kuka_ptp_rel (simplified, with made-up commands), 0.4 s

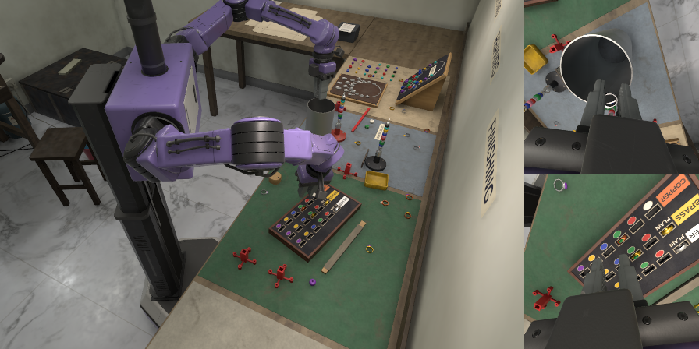R joints 122 28 37 104 -31 -56 -45, 455 -122 132, -15 21 -97, 98 20 -10, 20. L joints 117 50 60 92 -40 -90 -93, 549 246 247, 2 -15 -99, -43 89 -14, 20. Torso joints 798. Base. Camera 294 -843 930, 3 71 -70, 100 -5 -1

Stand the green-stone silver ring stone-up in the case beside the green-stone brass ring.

R: PTP_REL {A1 -6.52, A2 11.72, A3 11.28, A4 -2.05, A5 4.56, A6 -13.73, A7 -35.26}
L: PTP_REL {A1 -5.16, A2 -2.84, A3 6.26, A4 13.64, A5 -14.44, A6 15.15, A7 -9.94}
L: GRIP(0.0)
